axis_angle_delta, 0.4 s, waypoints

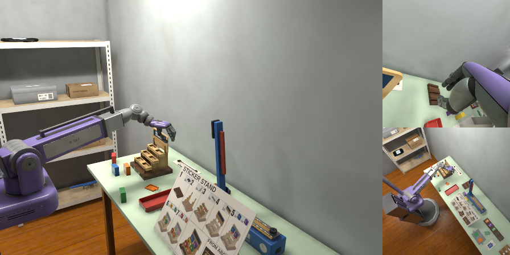R 735 -4 246, 23 -31 -92, 74 -56 37, 22, tips 15 29 122, 21 66 123, 4 65 123, -12 66 120, -28 70 108. Base. Camera -38 -1244 797, 56 76 -31, 81 -59 1

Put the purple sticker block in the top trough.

position: -2.5 -11.7 -4.1; rotation: 0.42 -0.47 -0.78 26.5; gripper: 2.3; thumb: 0.0 0.0 0.0; index: 0.0 0.0 0.0; middle: 0.0 0.0 0.1; ring: 0.0 0.0 0.0; little: -0.1 0.0 0.0
base: 0.0 0.0 0.0
